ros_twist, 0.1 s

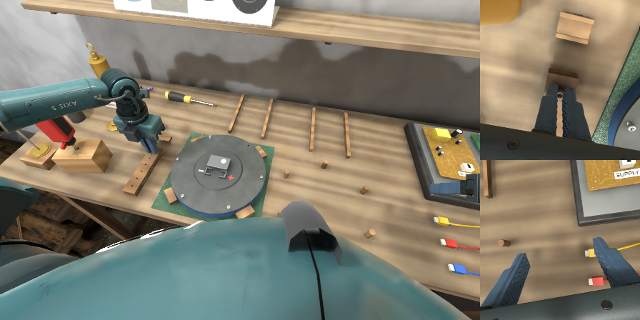R 412 -364 133, 49 4 -87, 9 -100 0, 76. L 432 367 34, -1 -1 -100, -1 -100 1, 8. Base. Head 14 53. Camera 101 18 516, 58 15 -80, 24 -97 0

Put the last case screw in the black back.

right_twist: {linear: {x: 0.000, y: 0.000, z: 0.000}, angular: {x: 0.00, y: 0.00, z: 0.00}}
right_gripper: {position: 0.076}
left_twist: {linear: {x: 0.000, y: 0.000, z: 0.050}, angular: {x: 0.00, y: 0.00, z: 0.00}}
left_gripper: {position: 0.000}
cmd_vel: {linear: {x: 0.000, y: 0.000}, angular: {z: 0.00}}
head: {pan: 0.00, tilt: 0.00}
